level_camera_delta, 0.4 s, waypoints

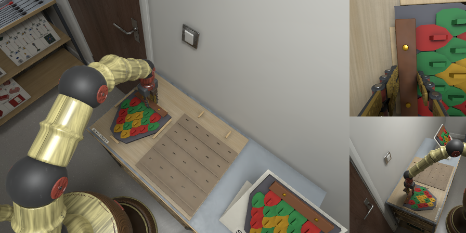R -107 989 596, 1 100 1, -65 1 -76, 35. Base. Camera 1042, 2 89 46, 100 -2 0

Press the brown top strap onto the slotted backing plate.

R499515498498500501491 B500500500
